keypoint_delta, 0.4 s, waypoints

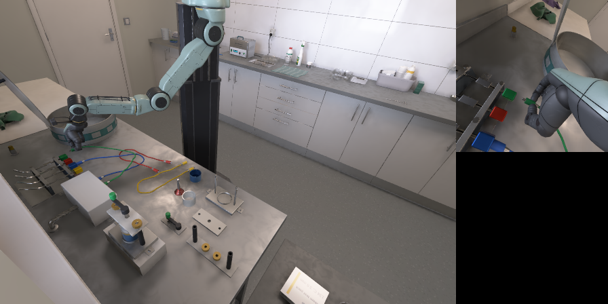R -696 691 874, 9 95 -29, -73 26 63, 0, tips 22 43 127, 25 68 129, 8 54 76, -14 52 67. Base. Camera 745, 4 59 80, 100 -7 0

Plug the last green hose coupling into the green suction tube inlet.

R489515486512503516512503516t505526482i506474481m500500500r500500500 B500500500
